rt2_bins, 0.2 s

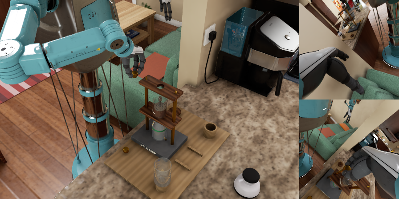R 374 -203 355, 1 0 -100, 15 99 0, 16, tips 15 32 124, 21 62 125, 4 63 125. L 200 509 244, 0 0 -100, -64 77 0, 96, tips 15 12 123, 21 -106 124, 4 -106 125. Base. Camera 772 -912 938, -32 68 -66, 91 42 -1

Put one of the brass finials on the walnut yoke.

0 145 147 130 127 129 139 250 128 128 128 128 128 128 128 128 128 128 128 128 128 128 128 0 128 128 128 128 128 128 128 128 128 128 128 128
